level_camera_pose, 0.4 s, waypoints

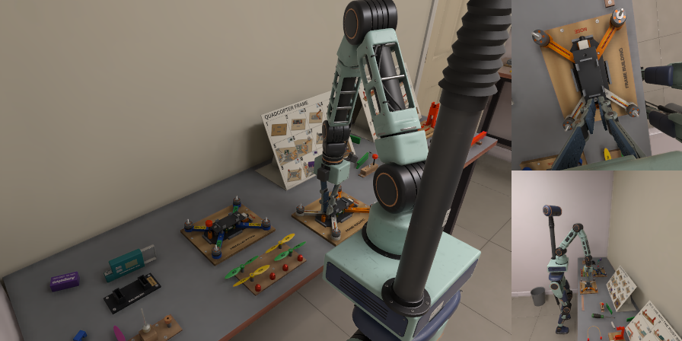R 228 767 1000, 0 100 0, 67 0 -74, 12. Base. Camera 833, -1 53 85, 100 1 0
R557692500500600500567500426012 B500500500

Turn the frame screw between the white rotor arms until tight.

R557692500500600500556500417006
